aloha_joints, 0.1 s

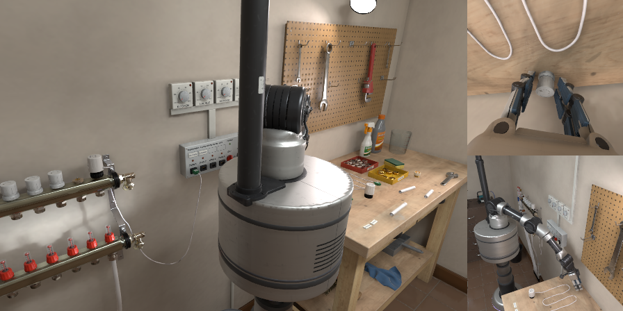R joints 56 95 38 25 28 -49, 466 -557 36, 36 -19 -91, 45 89 0, 50. Torso joints 307. Camera -477 547 689, 73 -58 -36, -62 -79 2
[0.979, 1.652, 0.665, 0.428, 0.492, -0.854, 0.41, 0.307]

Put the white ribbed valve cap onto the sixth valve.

[0.979, 1.654, 0.662, 0.428, 0.493, -0.854, 0.23, 0.307]
